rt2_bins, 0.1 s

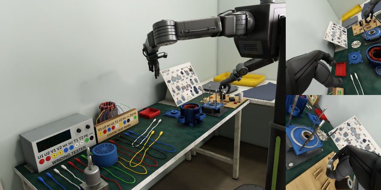R 460 -228 107, 12 -4 -99, 83 55 8, 18, tips 13 19 104, 13 61 105, 5 38 53, -8 34 48, -18 34 44. L 510 322 322, -1 0 -100, -75 66 0, 45, tips 13 -11 104, 20 -68 105, 5 -68 105, -8 -34 55, -18 -33 50. Base. Camera -596 1105 627, 82 -50 -29, -54 -84 -8

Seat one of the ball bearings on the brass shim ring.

0 124 125 125 115 121 129 247 128 128 128 128 128 128 128 128 127 128 128 128 128 129 127 128 128 128 128 128 128 113 128 128 128 128 128 128 128 128 128 128 128 128 128 128 128 128 128 128
